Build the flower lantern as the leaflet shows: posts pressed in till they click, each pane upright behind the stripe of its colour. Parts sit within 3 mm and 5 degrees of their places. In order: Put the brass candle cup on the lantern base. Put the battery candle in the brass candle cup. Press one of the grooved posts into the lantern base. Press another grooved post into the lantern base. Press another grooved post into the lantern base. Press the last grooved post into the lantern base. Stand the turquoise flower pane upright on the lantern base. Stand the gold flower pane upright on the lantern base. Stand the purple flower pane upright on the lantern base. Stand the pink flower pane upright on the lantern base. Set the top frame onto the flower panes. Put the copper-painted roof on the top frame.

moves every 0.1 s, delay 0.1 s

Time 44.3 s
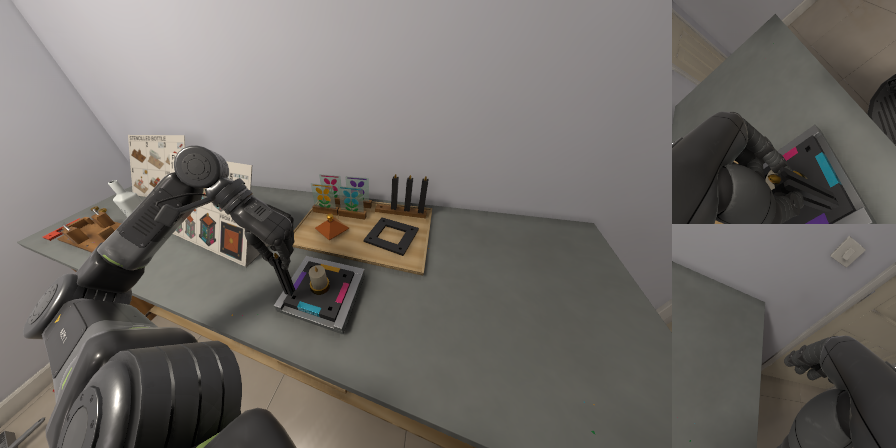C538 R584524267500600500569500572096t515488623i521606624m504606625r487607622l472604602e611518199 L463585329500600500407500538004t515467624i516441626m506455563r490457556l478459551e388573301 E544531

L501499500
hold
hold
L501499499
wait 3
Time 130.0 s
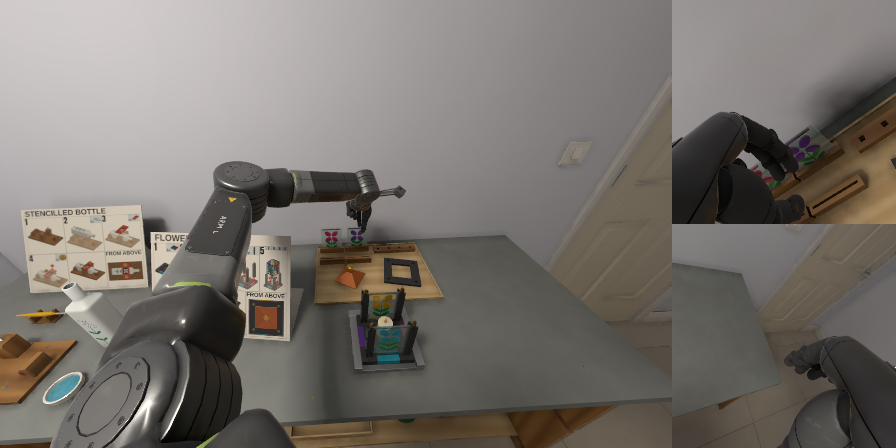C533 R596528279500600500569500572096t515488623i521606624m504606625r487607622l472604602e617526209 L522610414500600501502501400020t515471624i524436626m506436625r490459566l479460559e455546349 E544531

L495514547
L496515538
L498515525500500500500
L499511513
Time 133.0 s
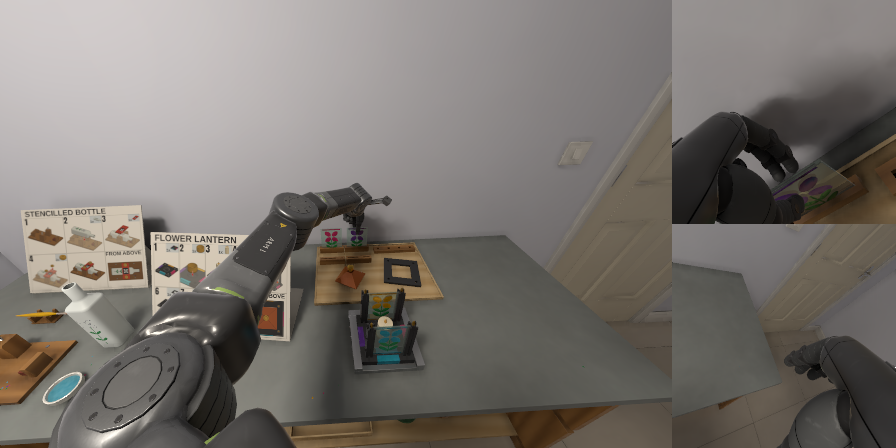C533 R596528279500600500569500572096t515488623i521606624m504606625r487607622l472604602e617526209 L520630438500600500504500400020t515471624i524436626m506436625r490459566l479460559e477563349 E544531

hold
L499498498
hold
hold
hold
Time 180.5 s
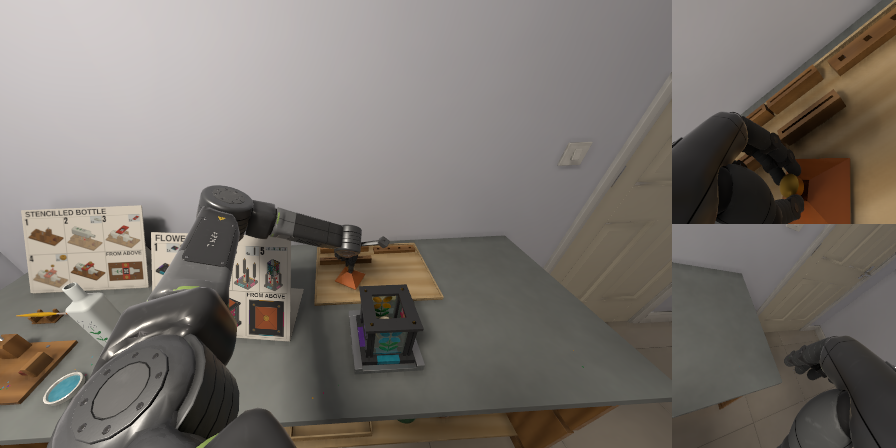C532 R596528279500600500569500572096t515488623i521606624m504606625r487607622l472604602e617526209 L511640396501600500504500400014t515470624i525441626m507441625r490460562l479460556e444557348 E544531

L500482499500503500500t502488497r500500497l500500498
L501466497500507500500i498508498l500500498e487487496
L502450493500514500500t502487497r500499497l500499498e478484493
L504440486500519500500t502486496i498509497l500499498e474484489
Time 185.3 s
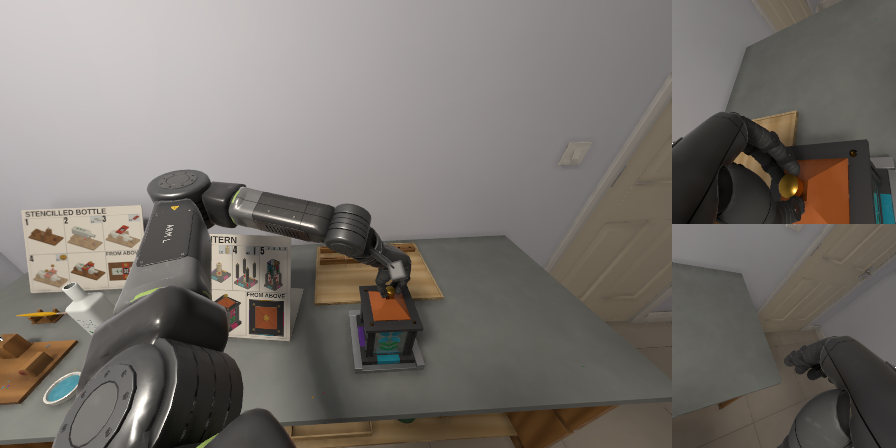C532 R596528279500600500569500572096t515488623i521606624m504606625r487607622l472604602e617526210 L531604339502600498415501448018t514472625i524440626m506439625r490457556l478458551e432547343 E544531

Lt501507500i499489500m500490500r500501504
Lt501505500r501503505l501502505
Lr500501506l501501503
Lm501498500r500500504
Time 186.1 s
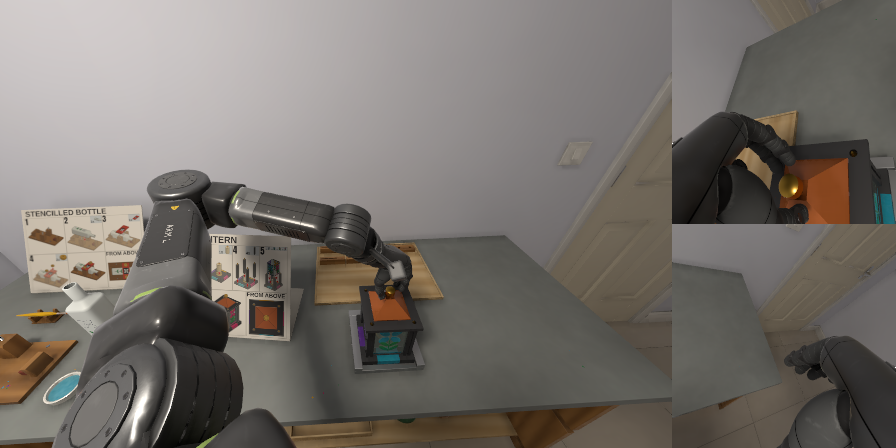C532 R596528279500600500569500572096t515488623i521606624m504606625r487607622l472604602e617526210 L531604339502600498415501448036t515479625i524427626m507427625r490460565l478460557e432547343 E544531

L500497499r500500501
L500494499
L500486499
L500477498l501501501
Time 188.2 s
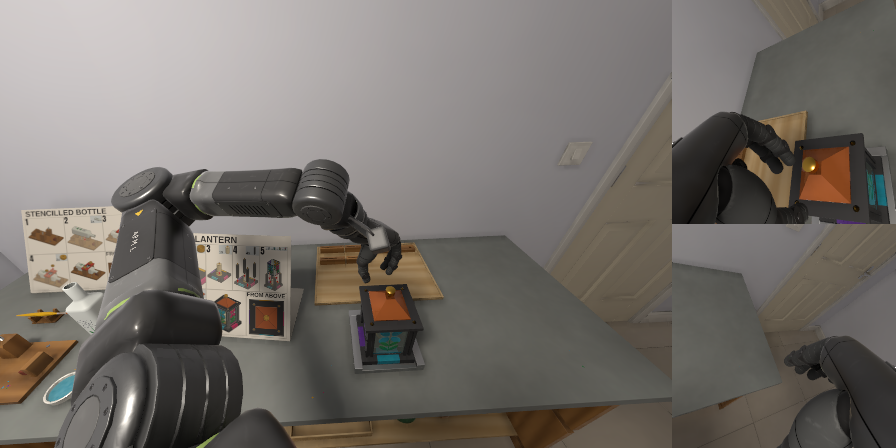C532 R596528279500600500569500572096t515488623i521606624m504606625r487607622l472604602e617526210 L520583332500600500415500448036t515478625i524427626m507427625r490460566l479461560e423545338 E544531

done
